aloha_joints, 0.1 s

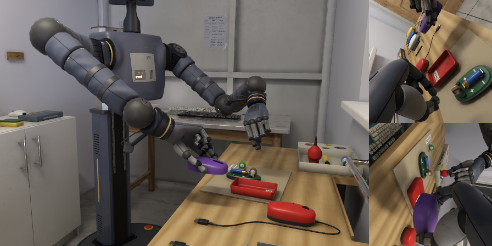R joints 102 49 -138 83 16 30 6, 633 -233 107, 73 22 -64, -29 96 0, 50, tips 16 13 125, 23 79 125, 6 78 125, -10 43 55, -22 42 51. L joints 48 14 -39 81 52 -68 -42, 638 14 111, 33 0 -94, -27 96 -10, 0, tips 16 -37 122, 18 -51 121, 6 -44 73, -10 -40 65, -21 -39 59. Torso joints 652. Base. Camera 1113 -862 358, -66 73 -18, 74 67 1
[0.839, 0.239, -0.686, 1.421, 0.906, -1.180, -0.725, 0.00, 0.016, -0.037, 0.122, 0.018, -0.051, 0.121, 0.006, -0.044, 0.073, -0.010, -0.040, 0.065, -0.021, -0.039, 0.059, 1.784, 0.854, -2.410, 1.453, 0.282, 0.525, 0.099, 0.52, 0.016, 0.013, 0.125, 0.023, 0.079, 0.125, 0.006, 0.078, 0.125, -0.010, 0.043, 0.055, -0.022, 0.042, 0.051, 0.652, 0.000, 0.000, 0.000]

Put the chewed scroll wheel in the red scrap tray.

[0.808, 0.243, -0.725, 1.484, 0.794, -1.133, -0.694, 0.00, 0.014, -0.029, 0.125, 0.015, -0.065, 0.125, 0.006, -0.044, 0.075, -0.010, -0.040, 0.066, -0.021, -0.039, 0.060, 1.786, 0.853, -2.412, 1.456, 0.285, 0.521, 0.097, 0.37, 0.021, 0.072, 0.097, 0.021, 0.048, 0.116, 0.005, 0.047, 0.113, -0.010, 0.042, 0.056, -0.022, 0.042, 0.051, 0.652, 0.000, 0.000, 0.000]
